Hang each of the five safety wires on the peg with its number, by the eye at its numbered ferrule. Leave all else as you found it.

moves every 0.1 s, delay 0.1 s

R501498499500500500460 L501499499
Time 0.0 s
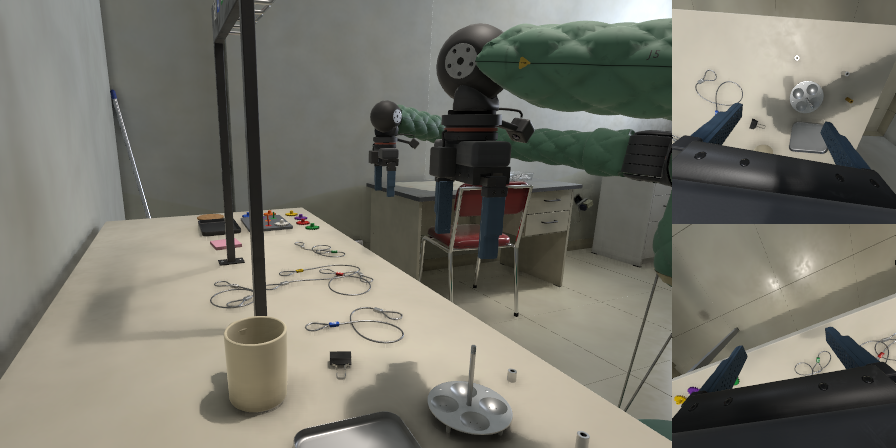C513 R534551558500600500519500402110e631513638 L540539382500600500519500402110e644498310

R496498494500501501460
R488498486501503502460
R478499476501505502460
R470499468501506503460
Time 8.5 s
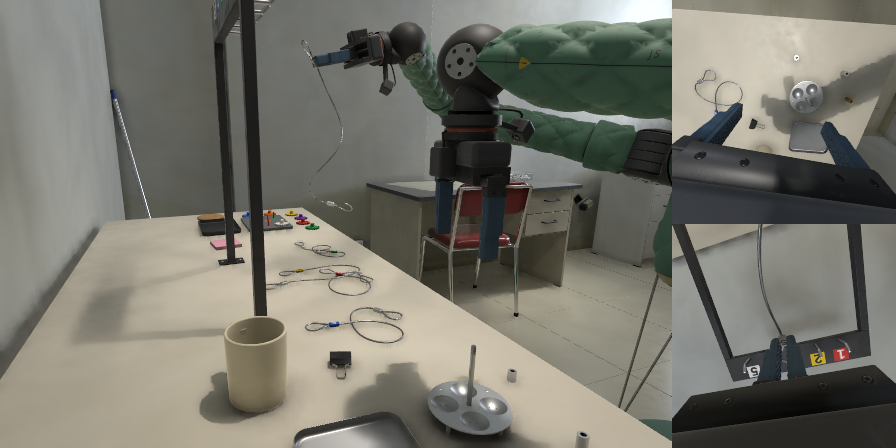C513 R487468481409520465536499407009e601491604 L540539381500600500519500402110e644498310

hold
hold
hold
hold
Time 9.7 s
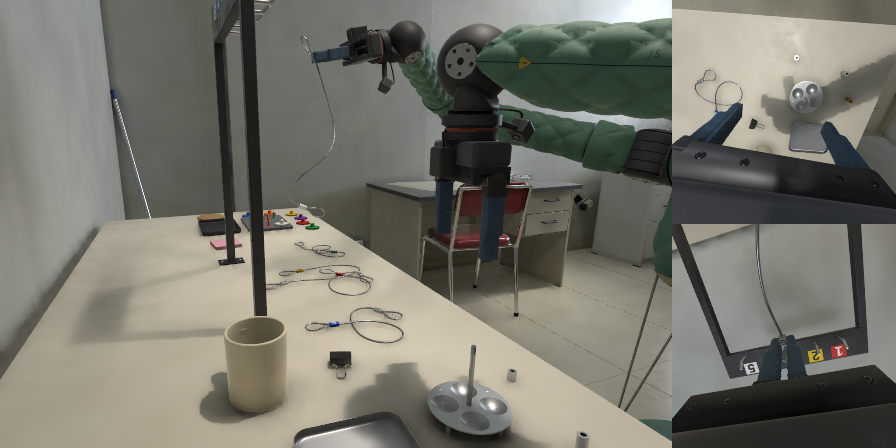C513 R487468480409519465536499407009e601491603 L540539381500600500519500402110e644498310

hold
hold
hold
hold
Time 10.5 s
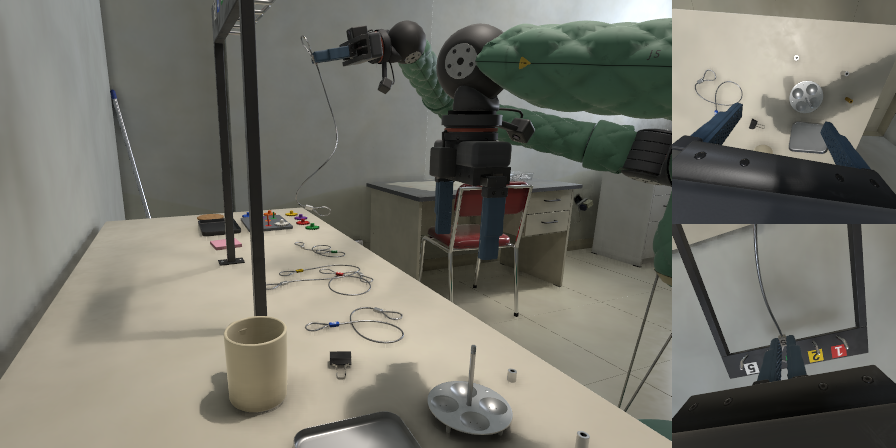C513 R487468480409520465536499407009e601491603 L540539381500600500519500402110e644498310

hold
hold
hold
hold
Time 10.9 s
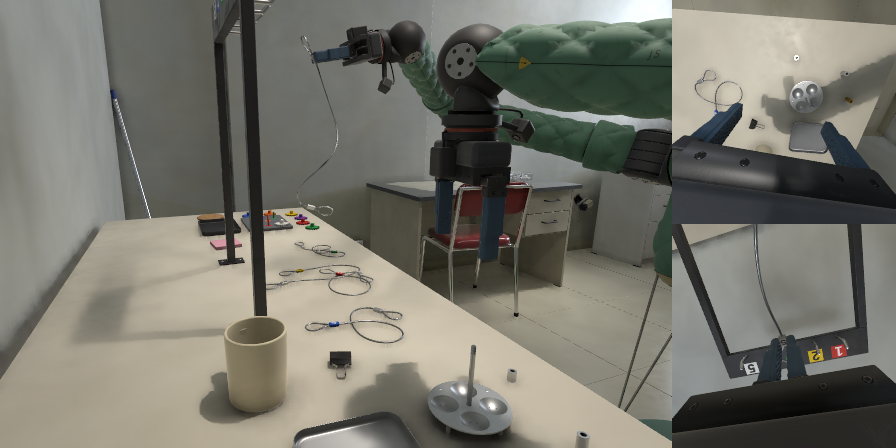C513 R487468480409520465536499407009e601491603 L540539381500600500519500402110e644498310

hold
hold
hold
hold
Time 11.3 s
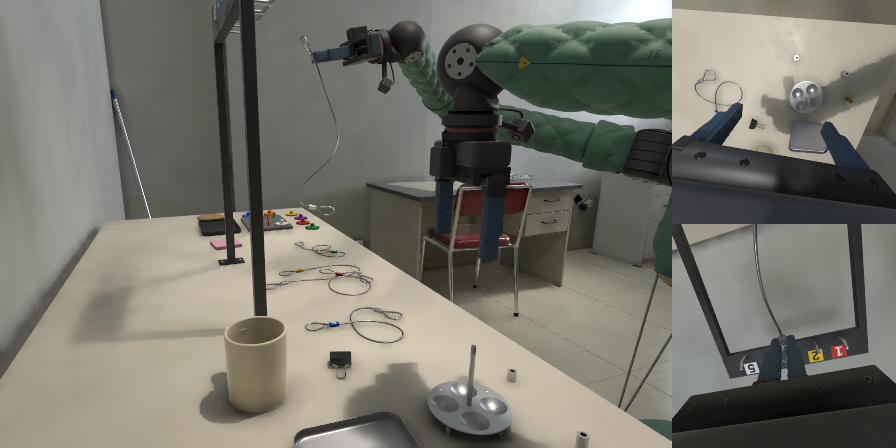C513 R487468480409520465536499407009e601491603 L540539381500600500519500402110e644498310

hold
hold
hold
hold
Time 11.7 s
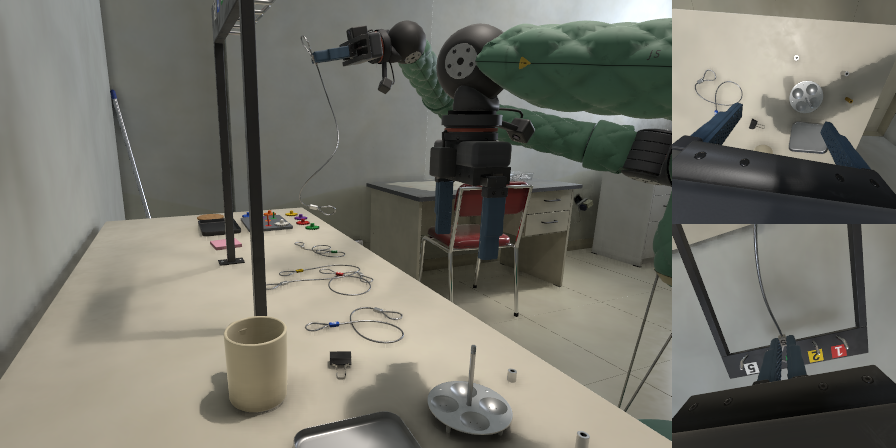C513 R487468480409520465536499407009e601491603 L540539381500600500519500402110e644498310

hold
hold
hold
hold
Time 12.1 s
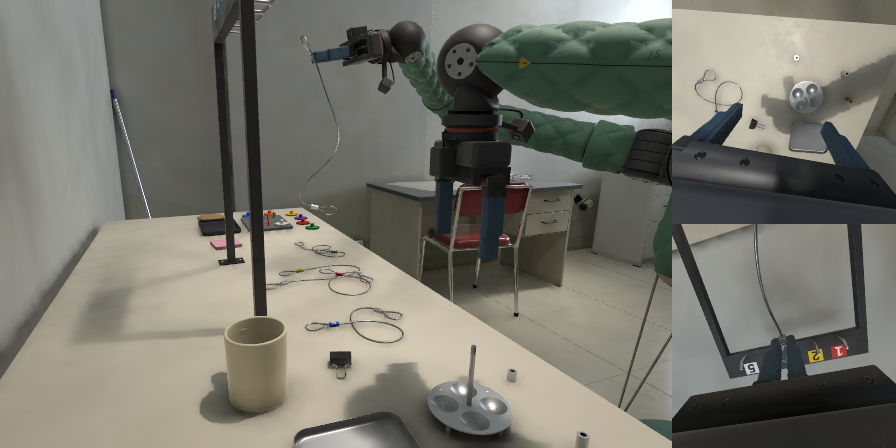C513 R487468480409520465536499407009e601491603 L540539381500600500519500402110e644498310

hold
hold
hold
hold
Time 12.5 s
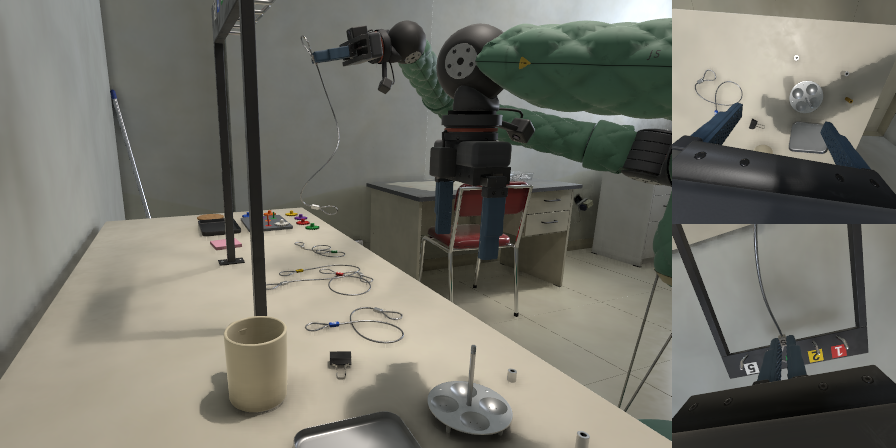C513 R487468480409520465536499407009e601491603 L540539381500600500519500402110e644498310

hold
hold
hold
R497493509501501500500
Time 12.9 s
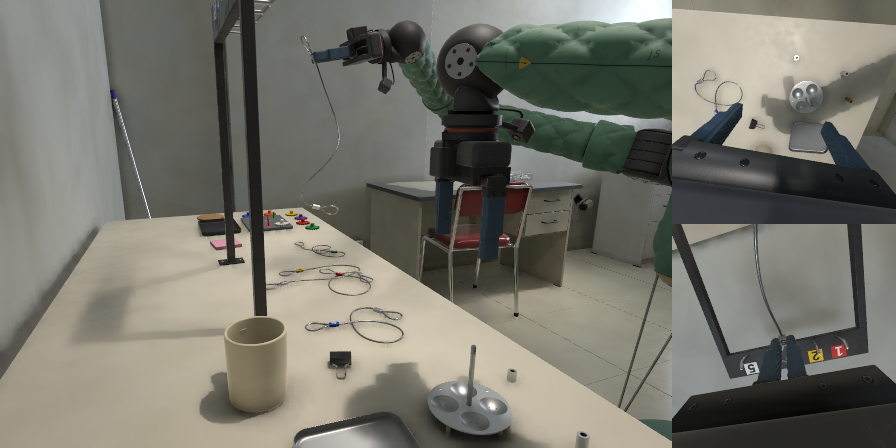C513 R487468480409520465536499407009e601491603 L540539381500600500519500402110e644498310

R491489518
R485485527e503497503
R480482534e504496504
R475479537e502498502
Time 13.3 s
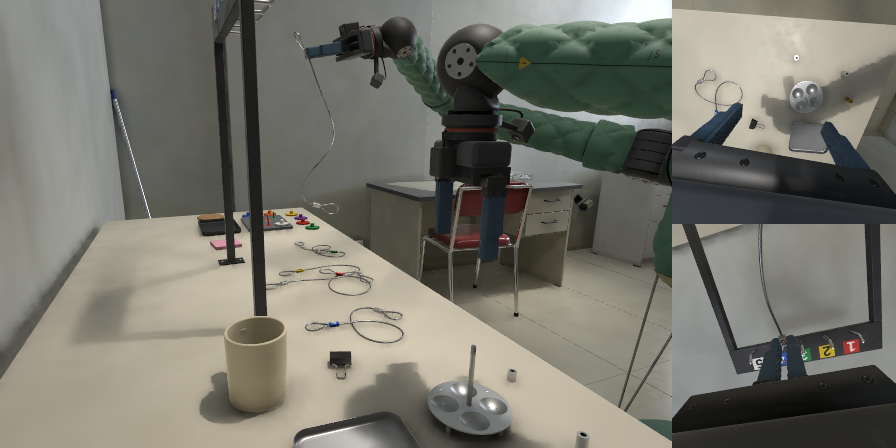C513 R480463491408520466535500406009e604489606 L540539381500600500519500402110e644498310

R470480536e498499497
R465483529e493498489 L501499500
R463486522e488497482
R466491510e485498477
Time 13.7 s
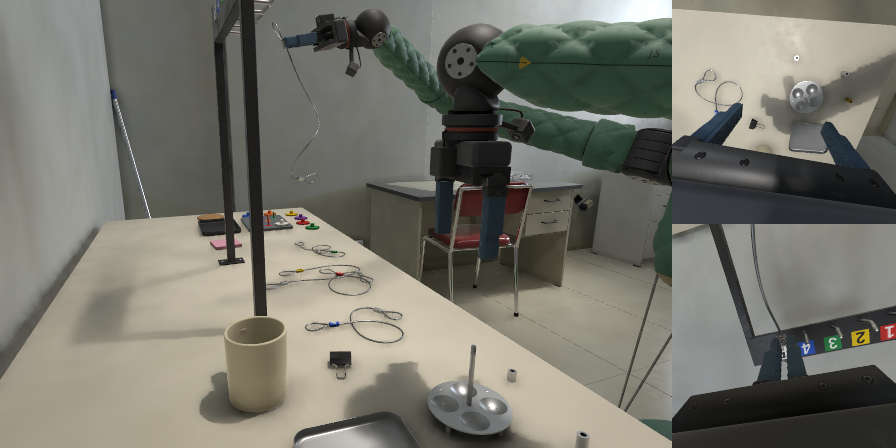C513 R466456504408520465535500406009e603487605 L540539382500600500519500402110e644498310

R472495501e483499475
R479503494e484503477 L502498499
R483507492
R486510492
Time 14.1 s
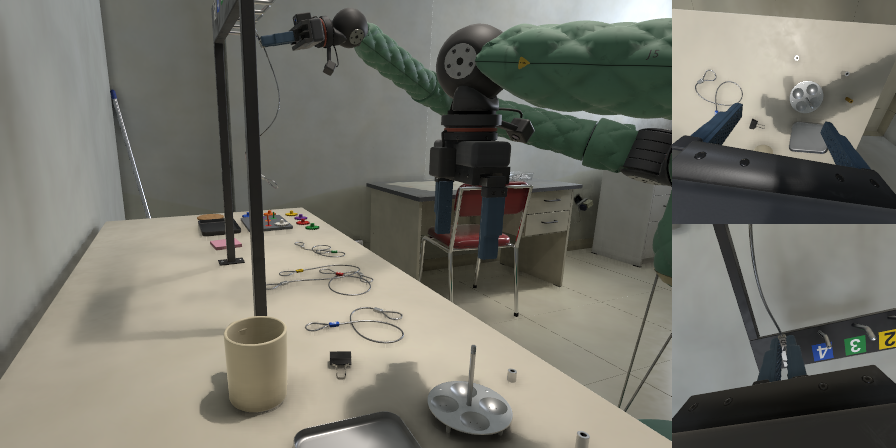C513 R455457503408520466535500406009e599487598 L540539382500600500519500402110e644498310

R487509494 L501499500
R489506494
R492502496500501501514
R497500497
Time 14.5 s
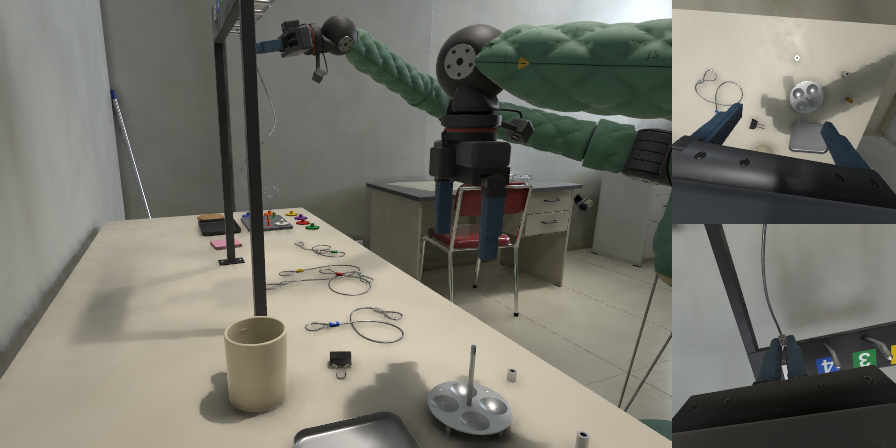C513 R449461501408520466535500406017e596488594 L540539382500600500519500402110e644498310

R500499498500500500500
hold
hold
hold
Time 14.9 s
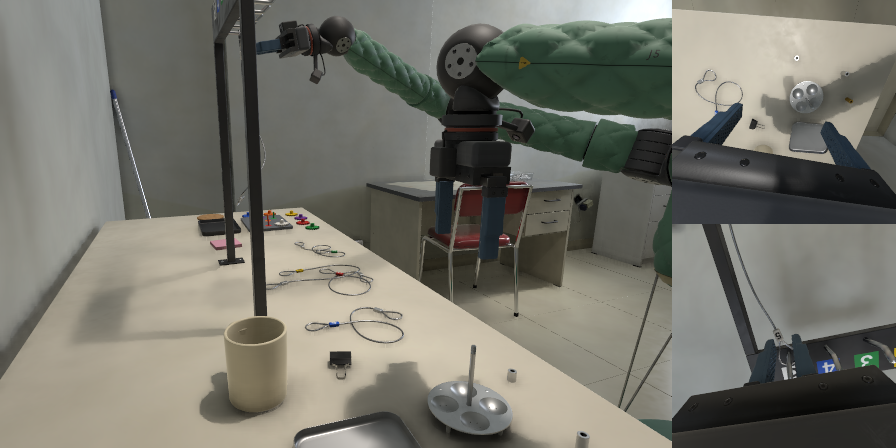C513 R449461501408520466535500406023e595488593 L540539382500600500519500402110e644498310

hold
hold
hold
hold
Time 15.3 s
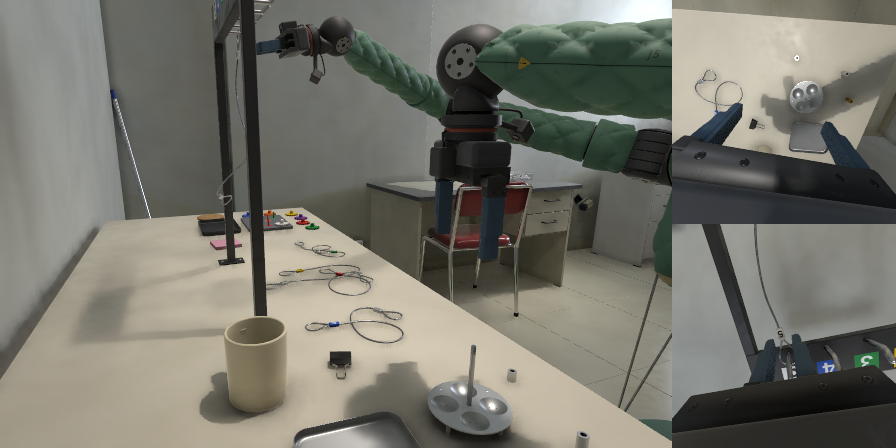C513 R449461501408520466535500406023e595488593 L540539382500600500519500402110e644498310

hold
hold
hold
hold
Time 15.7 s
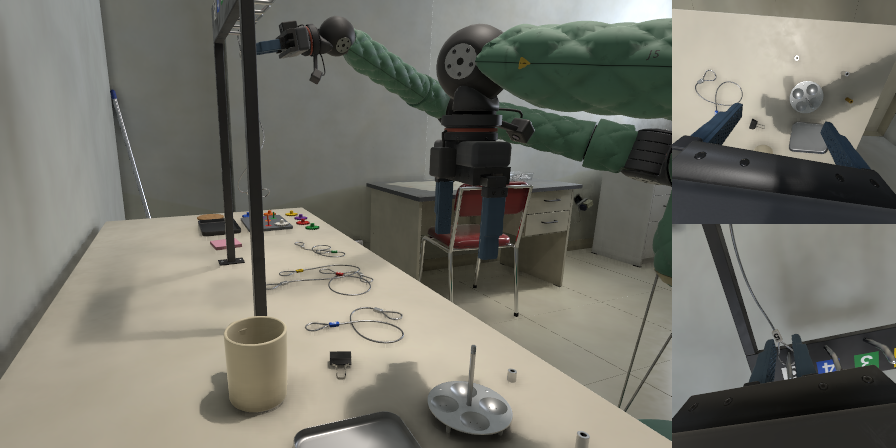C513 R449461501408520466535500406023e595488593 L540539382500600500519500402110e644498310

hold
hold
hold
hold
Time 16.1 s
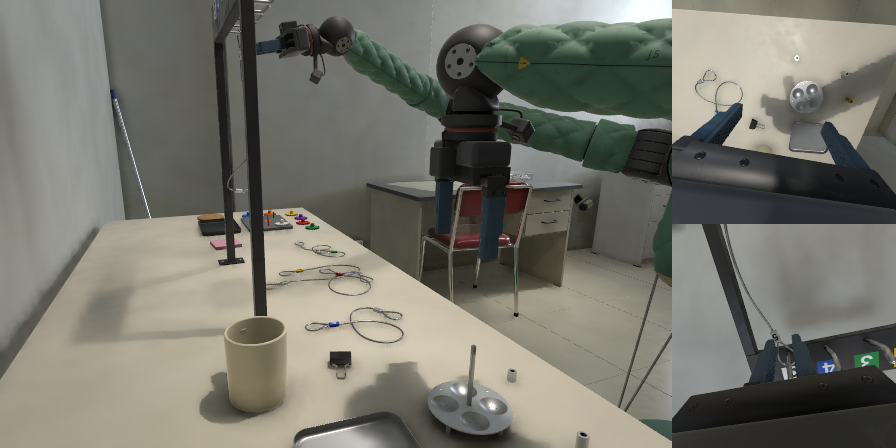C513 R449461501408520466535500406023e595488593 L540539382500600500519500402110e644498310

hold
R513502503500500500510
R524507505500499499500e507506514
R531520506502499496500e508507517 L502498500
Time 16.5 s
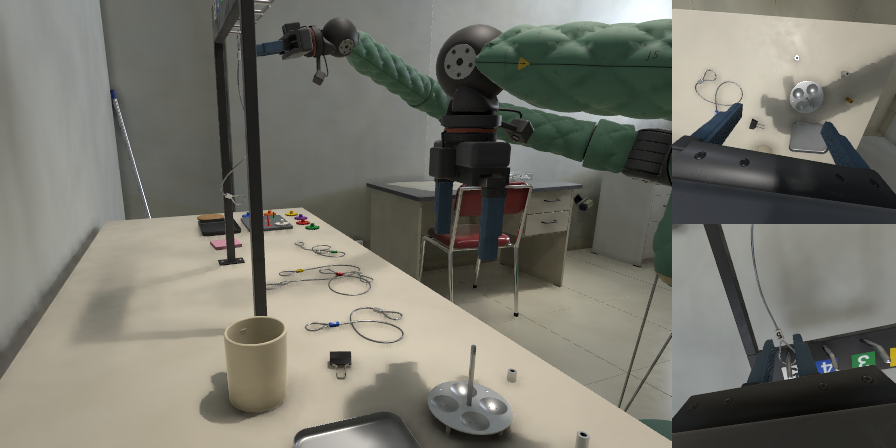C513 R453463502408520466535500406033e598489598 L540539382500600500519500402110e644498310

R533533502504500491500e507507514
R529546497507500486500e503506507
R523553492508499483500e497505498
R517558489509499481500e493505491
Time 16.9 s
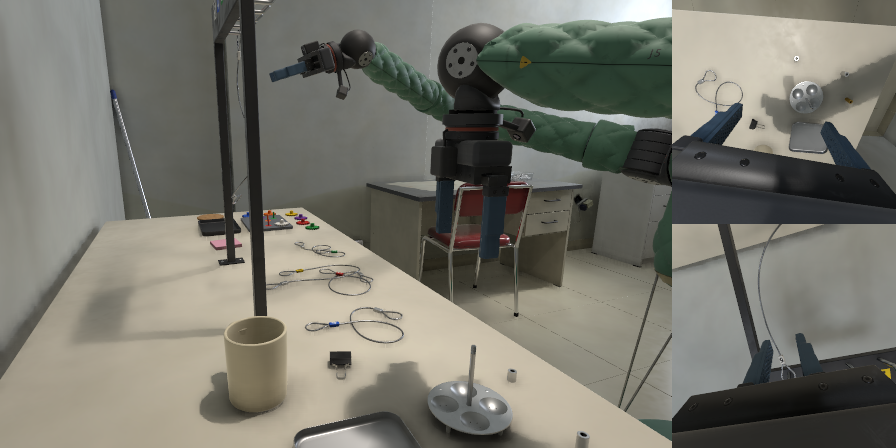C513 R465481501414539468536501407033e601491604 L540539382500600500519500402110e644498310

R514558489509499481500e490504486 L501499499
R512558489509499481500e486505481
R510558490508499481500e484509479
R508557491508499481500e482512476
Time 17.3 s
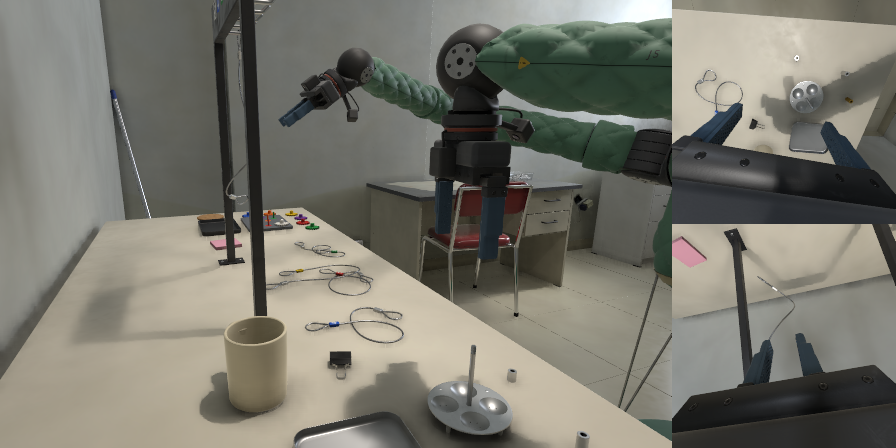C513 R469506497428564473537503407033e598493600 L540539382500600500519500402110e644498310

R508559490509499481500e480512472
R506558491509499481500e480511469
R506557491508499481500e479514467
R505555493508499481500e480516466
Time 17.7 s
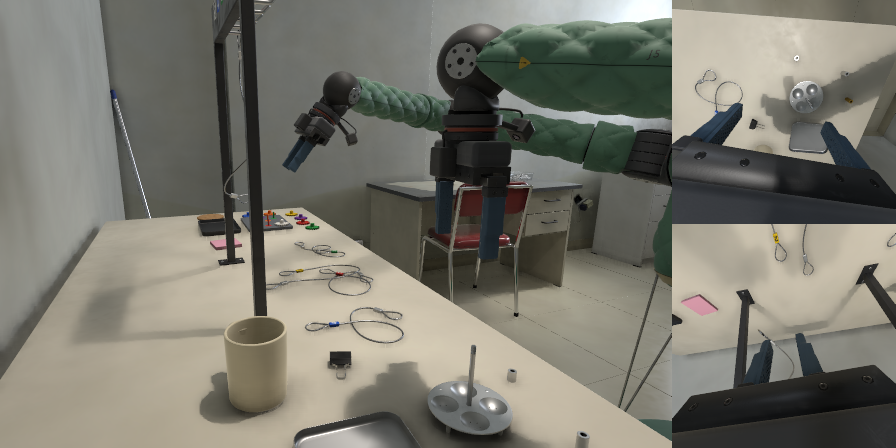C513 R471532494450584481540503408033e592497591 L540539381500600500519500402110e644498310

R505556494508498482500e479519464 L501498500
R505557494508498481500e478521459
R504555496508499481500e479523457
R504554497508499481500e479526454
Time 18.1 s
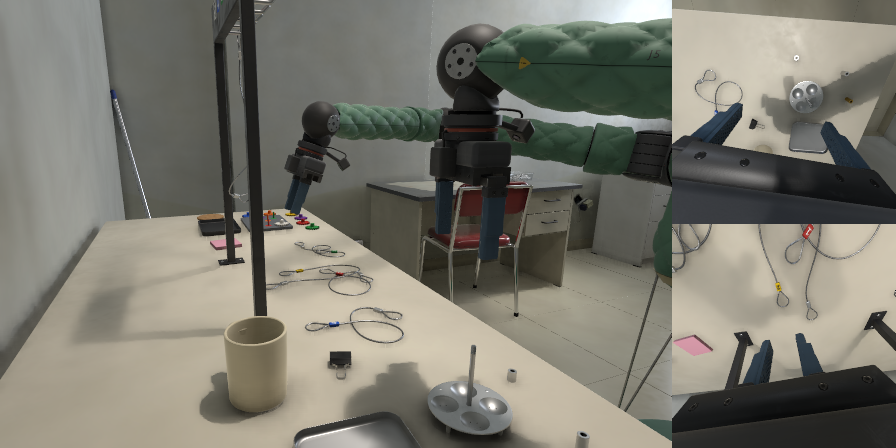C513 R473557491475596490543502410033e585503578 L540539381500600500519500402110e644498310

R504550498507499482500e481527454
R504540499506499485500e484524457
R504528500505499488500e487519461
R503515501503499493500
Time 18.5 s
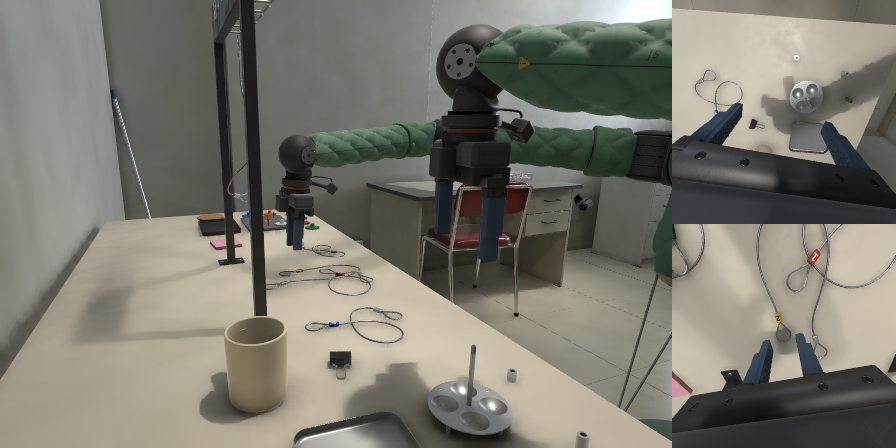C513 R474575491498600499545500411033e580511565 L540539381500600500519500402110e644498310

hold
hold
hold
hold
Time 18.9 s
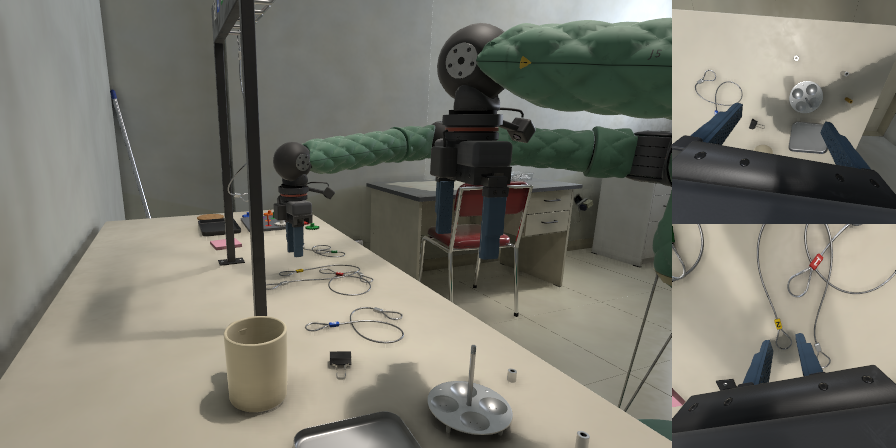C513 R474576491500600500545500411033e579511563 L540539381500600500519500402110e644498310

hold
R500499501
R500499502
hold
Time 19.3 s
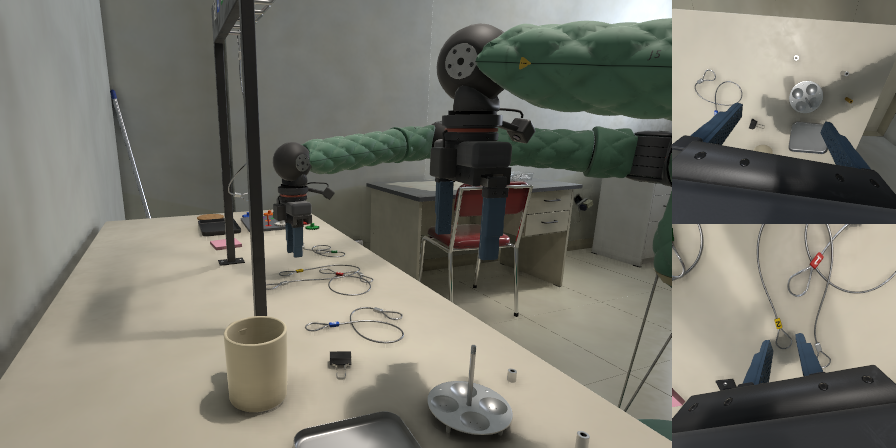C513 R474577491500600500545500411033e579511563 L540539381500600500519500402110e644498310

hold
hold
R504509505500500500490
R507519509500499500500
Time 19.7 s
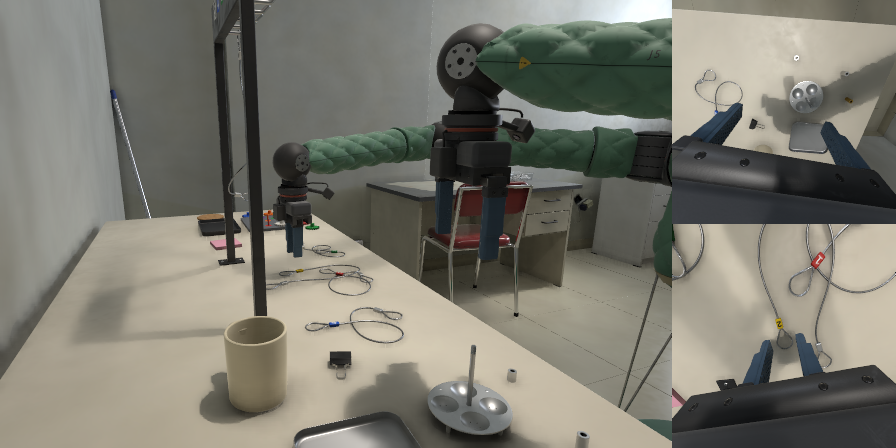C513 R474578492500600500545500411033e579512564 L540539381500600500519500402110e644498310

R507523509
R504520504500499500500
R502516502
R502511500
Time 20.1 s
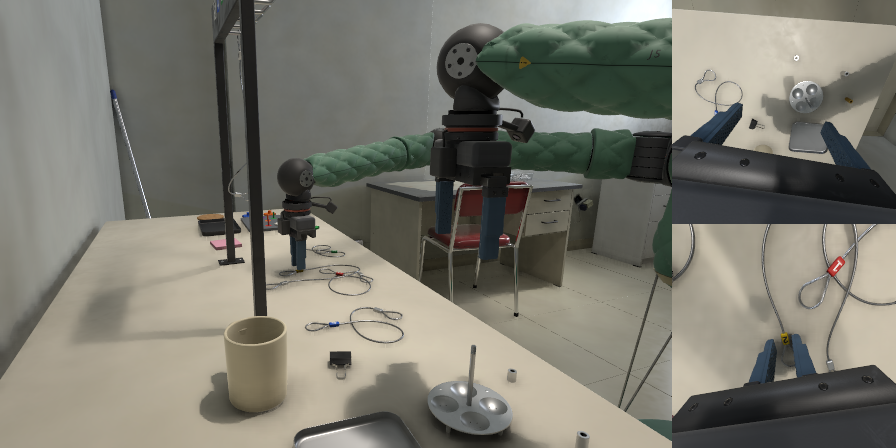C513 R476588494500600500546500411023e580517567 L540539381500600500519500402110e644498310

hold
R501500500
R501500501500500500477
hold
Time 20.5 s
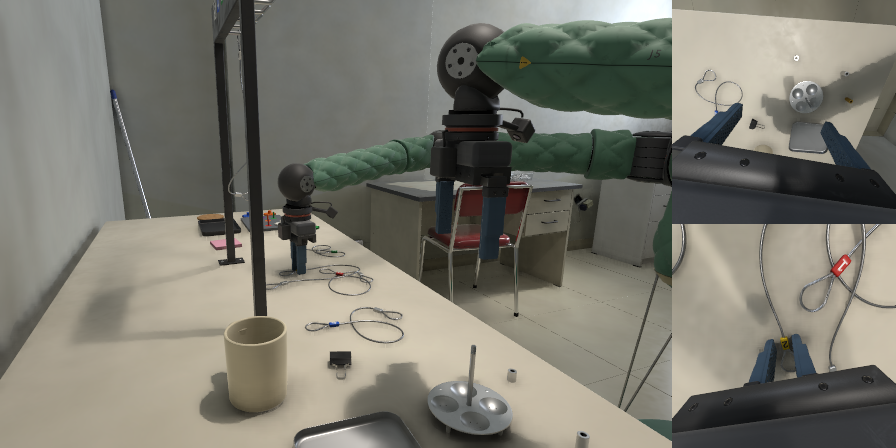C513 R476589494500600500546500411022e580518567 L540539381500600500519500402110e644498310

hold
hold
hold
hold
R501489500e497497488
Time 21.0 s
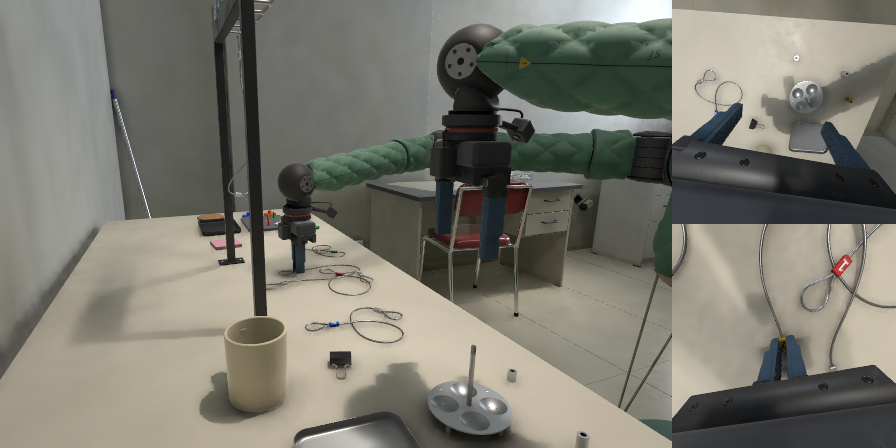C513 R476589494500600500546500411009e580518567 L540539381500600500519500402110e644498310

R502477499500500501500
R502461498499500504500
R502453497497501507500
R502447496496501510500e504483509
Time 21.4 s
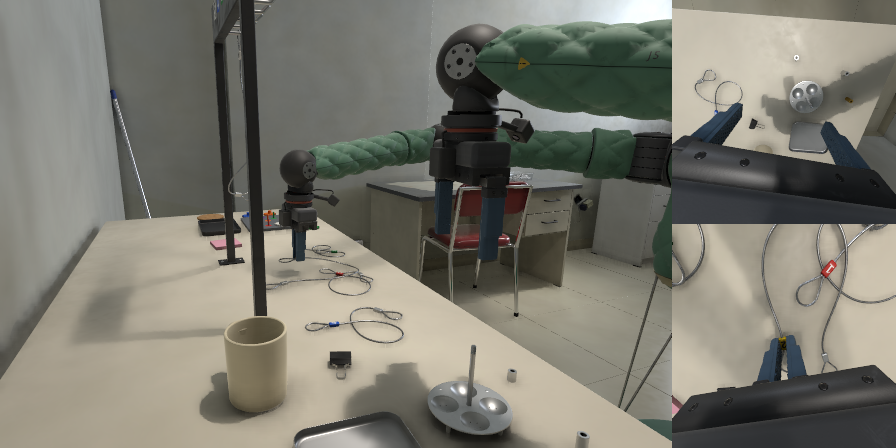C513 R476575493495600498546501411009e581511571 L540539381500600500519500402110e644498310

R502446494495501511500e505480509
R503445491494501512500
R504446490494502513500
R505447489495502513500
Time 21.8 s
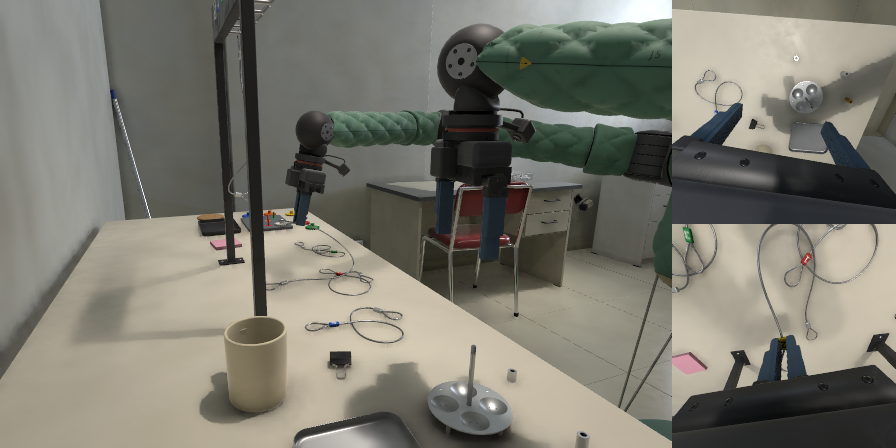C513 R477553490477597491543502410009e586501579 L540539381500600500519500402110e644498310

R506446488495501513500e505484506
R507447486495501513500e505483504
R507446484494501513500e504485502
R507448484494501513500e503487500
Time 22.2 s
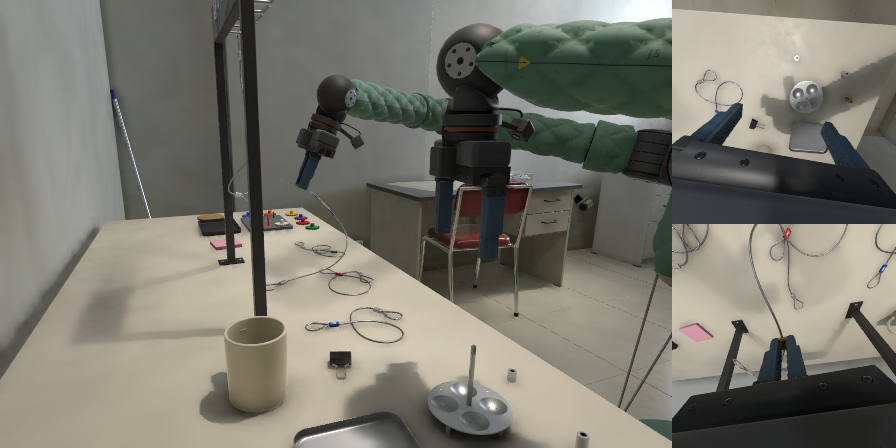C513 R479531484459590485541503409009e590493584 L540539381500600500519500402110e644498310

R508446483494501513500e503486499
R509446482494501513500e502488498
R508446482494501513500e501489496
R507447482494501513500e501488494
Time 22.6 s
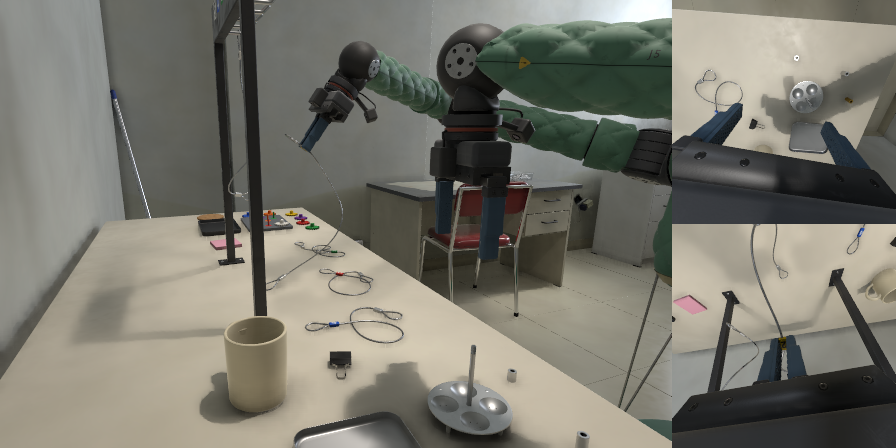C513 R482508477442579478539503408009e593485587 L540539381500600500519500402110e644498310

R506447481494501513500e500488492
R505446480494501513500e499489490
R504445481494501513500e498489488
R502447482494501513500e498490487
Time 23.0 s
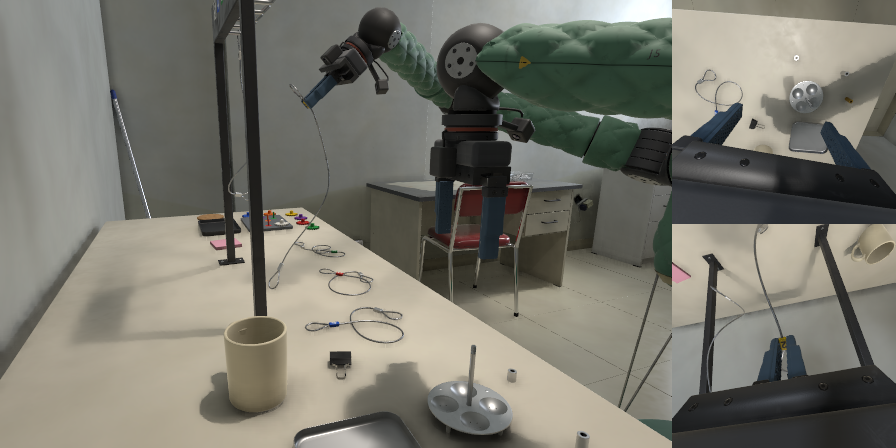C513 R484486469428564473537502407009e594479585 L540539381500600500519500402110e644498310

R500445483493501513500e497489485
R496448486493501513500e496491485
R493450488494500513500e496493485
R493459492495500511500
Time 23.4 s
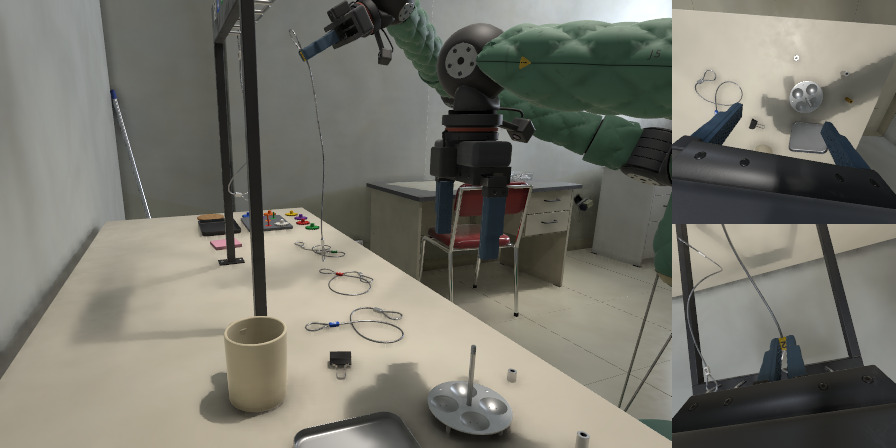C513 R482464462418547469536501407009e595473581 L540539381500600500519500402110e644498310

R494469495496501508500
R496482498497501505500
hold
hold
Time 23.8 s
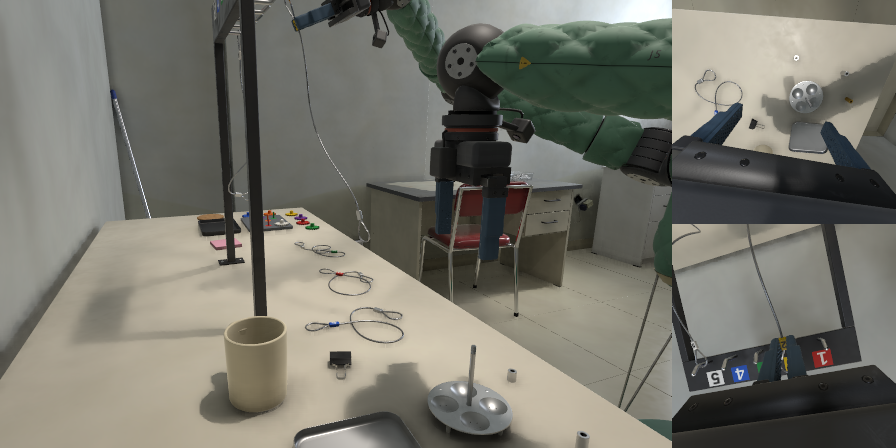C513 R480456460414539468535499406009e594472579 L540539381500600500519500402110e644498310

hold
hold
hold
R502498500
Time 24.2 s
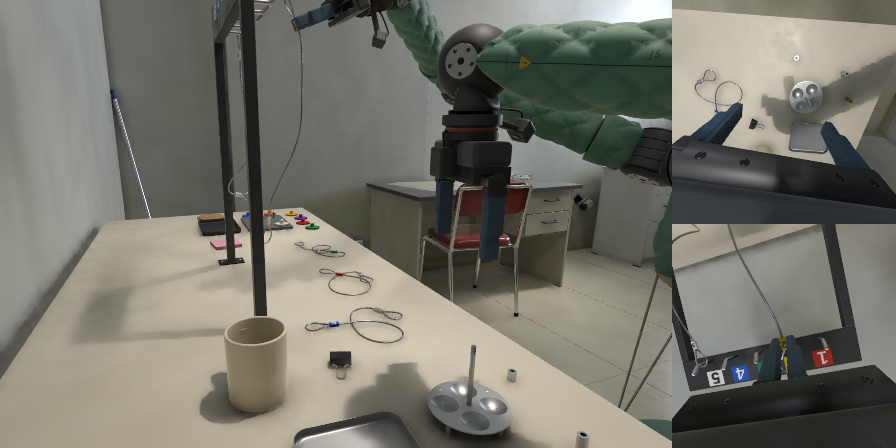C513 R480456460414539468535499406009e594472579 L540539381500600500519500402110e644498310

hold
hold
hold
hold
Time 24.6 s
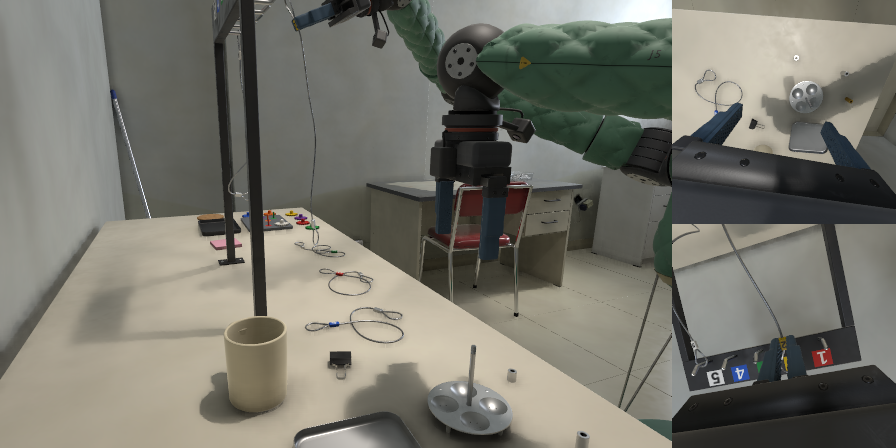C513 R480456460414539468535499406009e594472579 L540539381500600500519500402110e644498310

hold
hold
hold
hold
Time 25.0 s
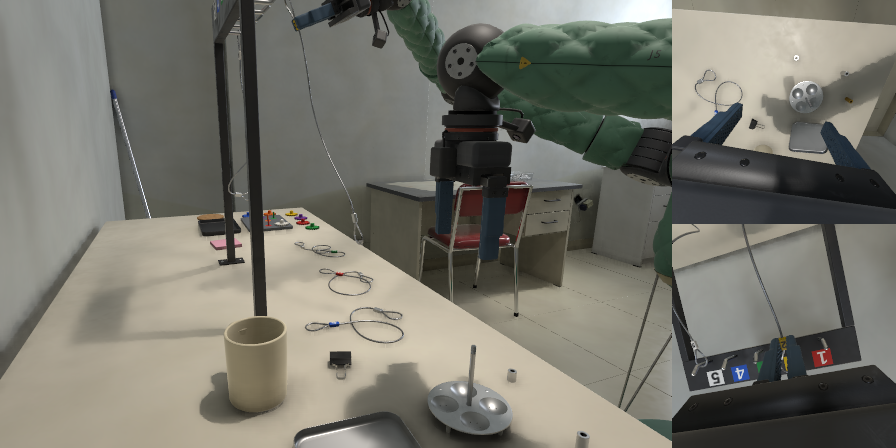C513 R480456460414539468535499406009e594472579 L540539381500600500519500402110e644498310

hold
hold
hold
hold
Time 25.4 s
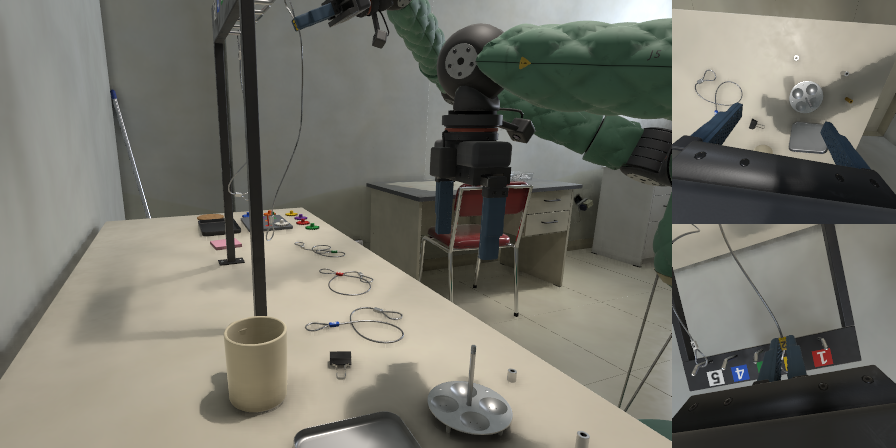C513 R480456460414539468535499406009e594472579 L540539381500600500519500402110e644498310

hold
hold
hold
hold
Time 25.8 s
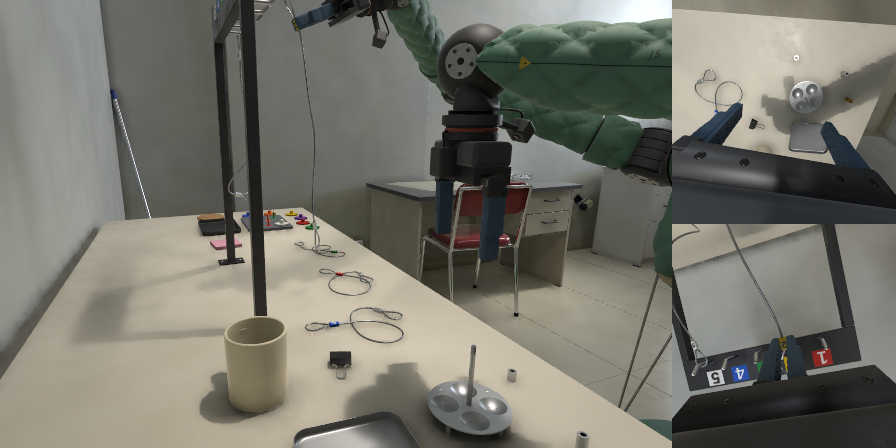C513 R480456460414539468535499406009e594472579 L540539381500600500519500402110e644498310

hold
hold
hold
hold
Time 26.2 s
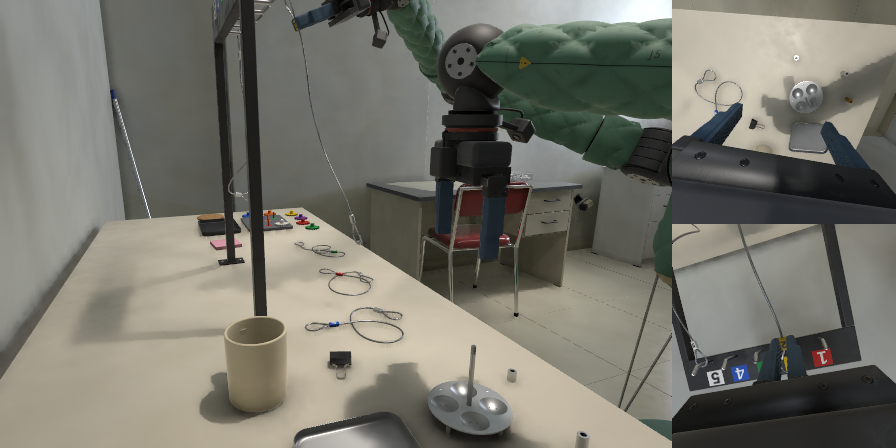C513 R480456460414539468535499406009e594472579 L540539381500600500519500402110e644498310

hold
hold
hold
hold
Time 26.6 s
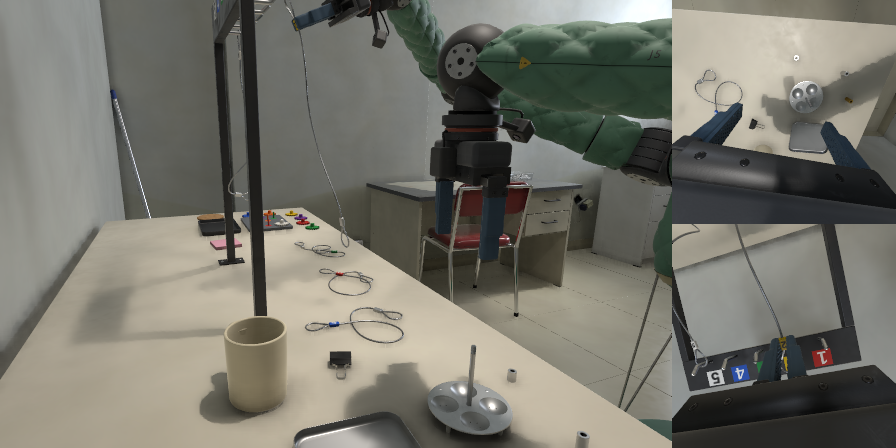C513 R480456460414539468535499406009e594472579 L540539381500600500519500402110e644498310

hold
hold
hold
hold
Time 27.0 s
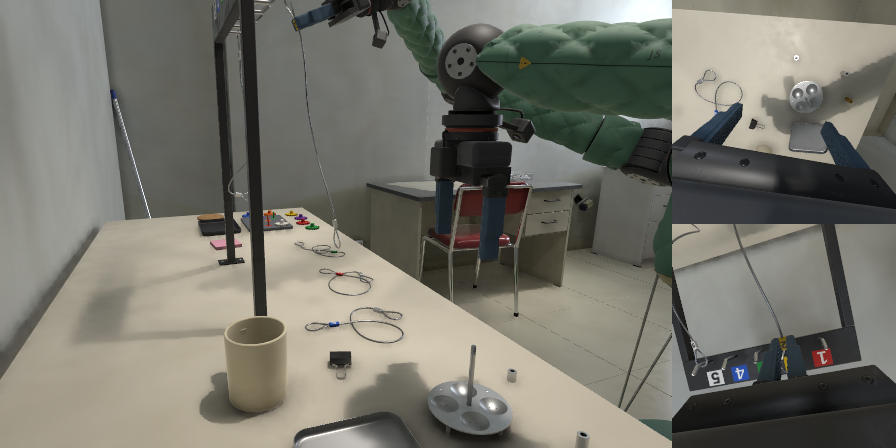C513 R480456460414539468535499406009e594472579 L540539381500600500519500402110e644498310

hold
hold
hold
hold
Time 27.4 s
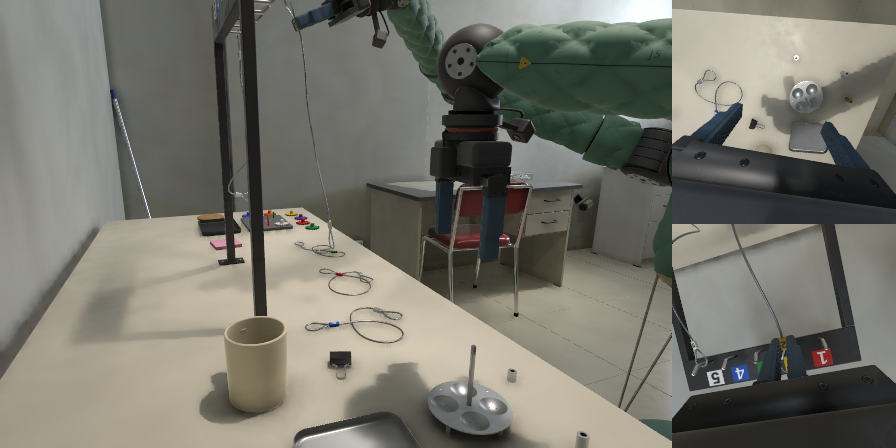C513 R480456460414539468535499406009e594472579 L540539381500600500519500402110e644498310

hold
hold
hold
hold
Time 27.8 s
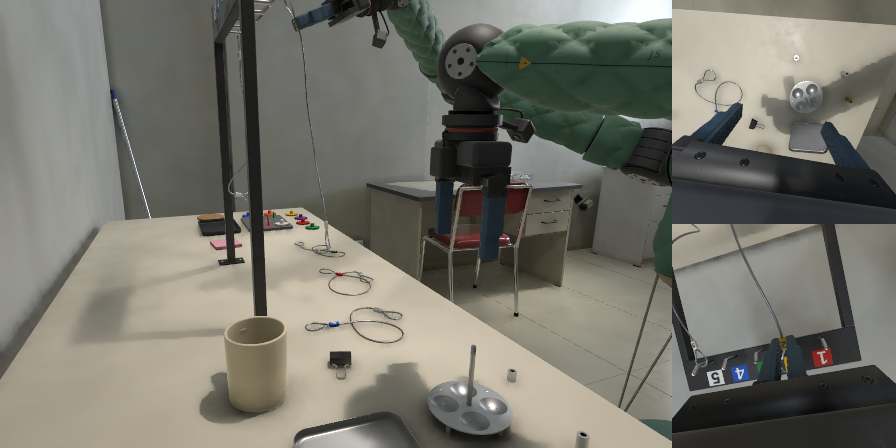C513 R480456460414539468535499406009e594472579 L540539381500600500519500402110e644498310

hold
hold
hold
hold
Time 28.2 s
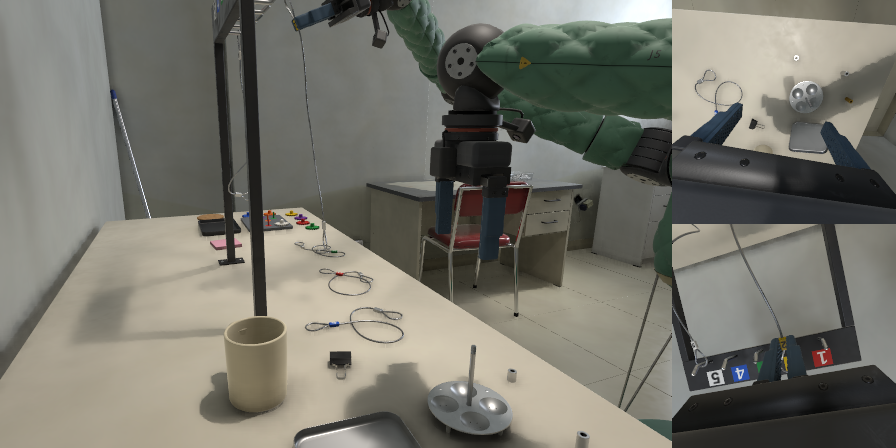C513 R480456460414539468535499406009e594472579 L540539381500600500519500402110e644498310

hold
hold
hold
hold
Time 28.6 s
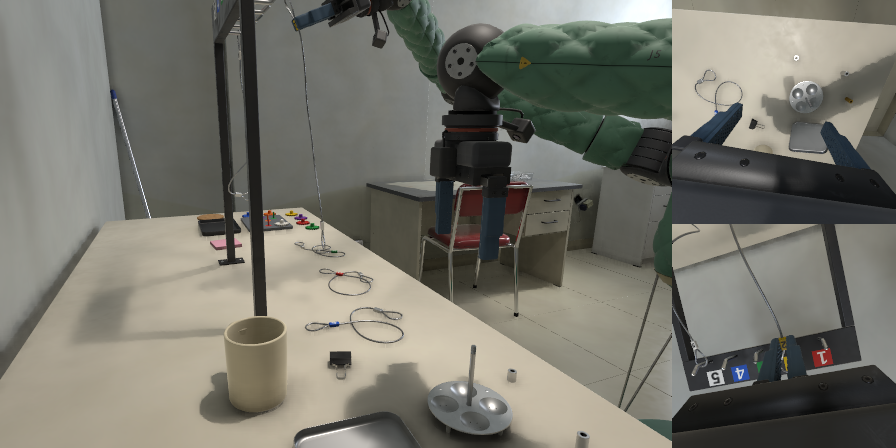C513 R480456460414539468535499406009e594472579 L540539381500600500519500402110e644498310

R491500497501499501500
R480503493
R478508491e487507476
R482510493e490506480
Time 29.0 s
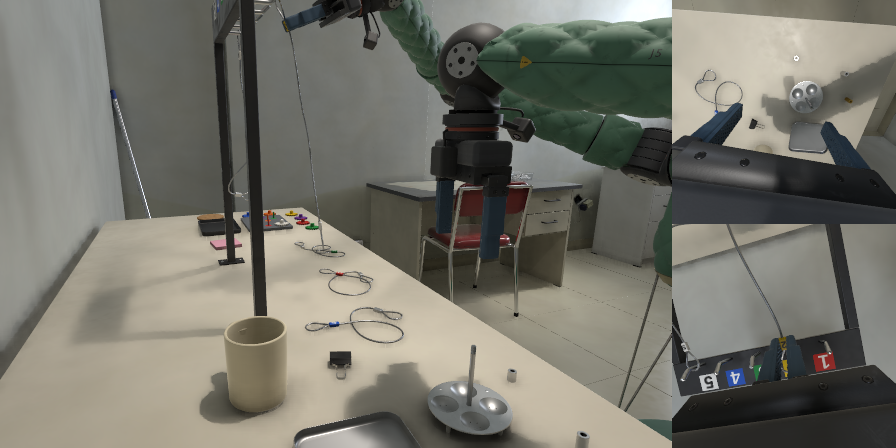C513 R473459458414539467536500407009e592473574 L540539381500600500519500402110e644498310

R486508494
R487507495
R489505497
R492504497500500500514
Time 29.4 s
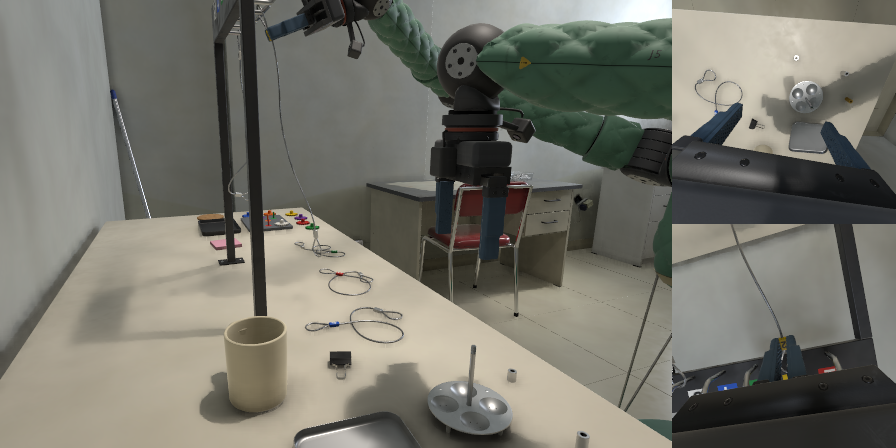C513 R467462456414539467536501407009e590475570 L540539381500600500519500402110e644498310

R496501498
hold
hold
hold
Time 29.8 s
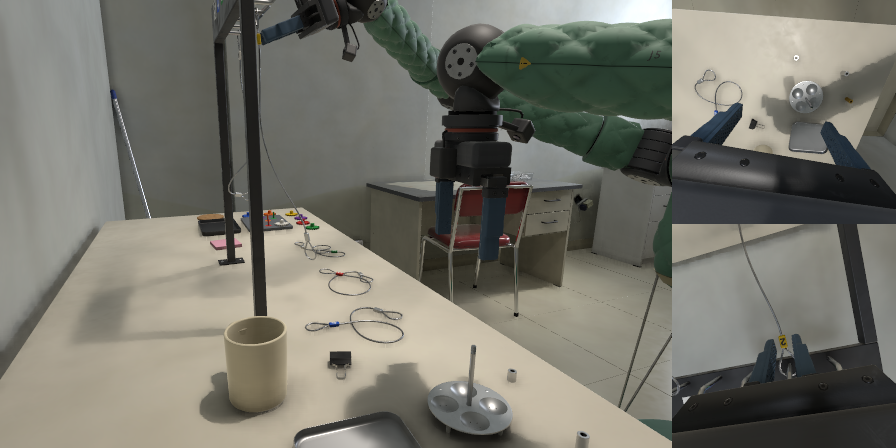C513 R465463455414539467536501407023e589475569 L540539381500600500519500402110e644498310

hold
hold
hold
hold
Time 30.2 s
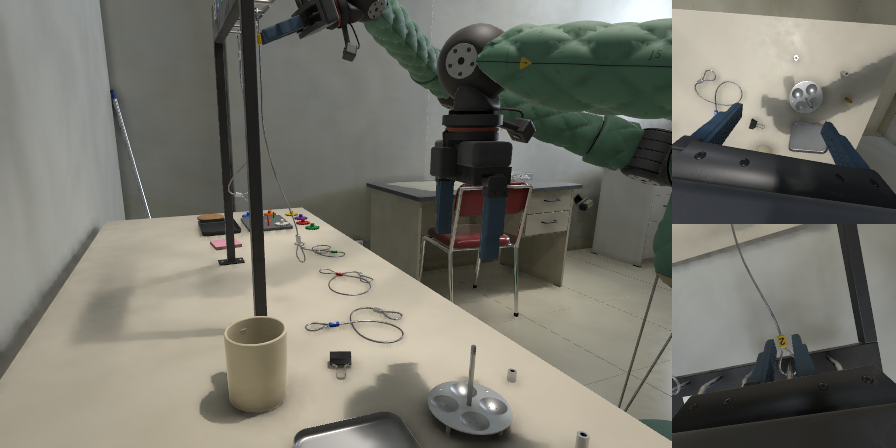C513 R465463455414539467536501407023e589475569 L540539381500600500519500402110e644498310

hold
hold
hold
hold
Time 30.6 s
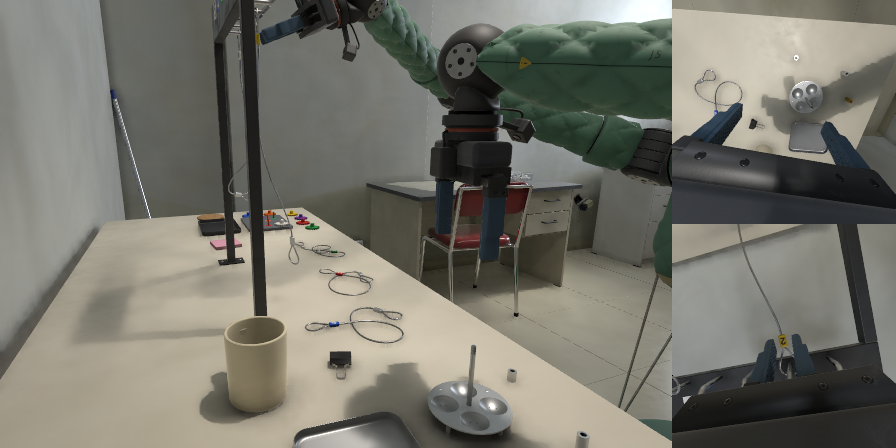C513 R465463455414539467536501407023e589475569 L540539381500600500519500402110e644498310

hold
hold
hold
hold
